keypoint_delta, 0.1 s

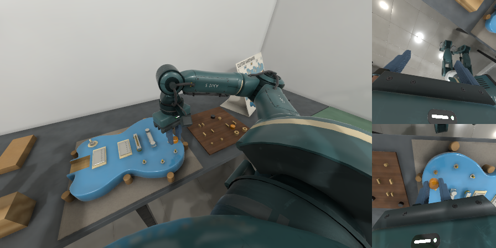R -40 322 315, 0 100 0, -73 1 -68, 23. L -440 86 -158, 0 100 0, 73 0 69, 110. Base. Head -43 39. Camera 424, 0 63 78, 100 0 0

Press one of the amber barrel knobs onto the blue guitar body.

R449501472482500484516500516 L500500500 B500500500 E500500
